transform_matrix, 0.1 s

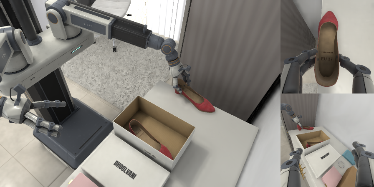R 575 -288 357, 70 59 -40, 71 -62 33, 126, tips 0 -75 146, 12 74 147, -12 74 147. L 732 321 60, 49 -1 -87, -3 -100 0, 46, tips 0 32 145, 12 -33 146, -12 -30 146. Camera 1001 -446 891, -39 54 -75, 81 59 0
right matrix: 0.046 0.713 0.700 0.575 0.516 -0.617 0.594 -0.288 0.855 0.334 -0.396 0.357; gripper: 0.126; thumb: 0.000 -0.075 0.146; index: 0.012 0.074 0.147; middle: -0.012 0.074 0.147
left matrix: 0.869 -0.026 0.494 0.732 -0.023 -1.000 -0.012 0.321 0.494 -0.001 -0.869 0.060; gripper: 0.046; thumb: 0.000 0.032 0.145; index: 0.012 -0.033 0.146; middle: -0.012 -0.030 0.146

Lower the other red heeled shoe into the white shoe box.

right matrix: 0.046 0.712 0.700 0.575 0.516 -0.617 0.594 -0.288 0.855 0.334 -0.396 0.357
left matrix: 0.869 -0.026 0.495 0.732 -0.023 -1.000 -0.013 0.321 0.495 0.000 -0.869 0.085; gripper: 0.032; thumb: 0.000 0.001 0.134; index: 0.012 -0.006 0.138; middle: -0.012 -0.007 0.139
